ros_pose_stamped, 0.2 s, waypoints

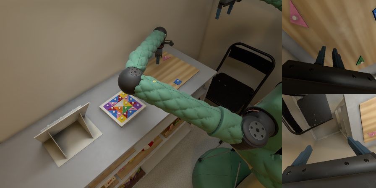R 698 -326 306, 0 0 -100, 0 100 0, 110. L 790 147 73, -1 0 -100, -77 63 1, 22. Camera 5 847 912, 54 -38 -75, -58 -81 -1
right_pose: {position: {x: 0.6979, y: -0.3258, z: 0.3060}, orientation: {x: 0.000, y: -1.000, z: 0.000, w: 0.001}}
right_gripper: {position: 0.1100}
left_pose: {position: {x: 0.7902, y: 0.1471, z: 0.0733}, orientation: {x: 0.428, y: -0.904, z: -0.004, w: 0.003}}
left_gripper: {position: 0.0217}

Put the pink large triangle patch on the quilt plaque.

right_pose: {position: {x: 0.6984, y: -0.3260, z: 0.3060}, orientation: {x: 0.000, y: -1.000, z: 0.001, w: 0.000}}
left_pose: {position: {x: 0.8073, y: 0.1088, z: 0.0739}, orientation: {x: 0.501, y: -0.866, z: 0.000, w: 0.001}}
left_gripper: {position: 0.0237}
